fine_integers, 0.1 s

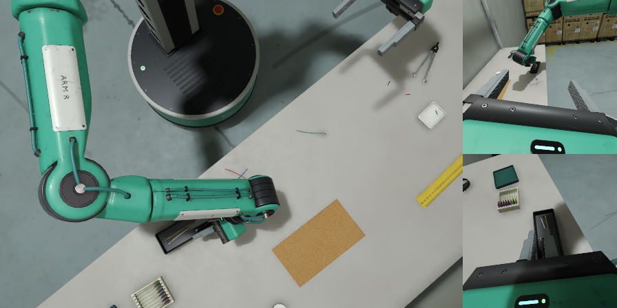R 594 -381 80, -15 -80 -58, -98 18 0, 14. L 496 129 325, 4 -98 -20, -96 1 -27, 110. Camera 591 -264 1005, -9 7 -99, 63 78 0
59443,-38071,7998,14812,-17642,7542,1426,49621,12938,32467,12378,-15597,13134,11000

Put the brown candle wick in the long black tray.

58845,-39906,7189,14009,-18113,7171,1121,49663,12930,32532,12368,-15609,13146,11000
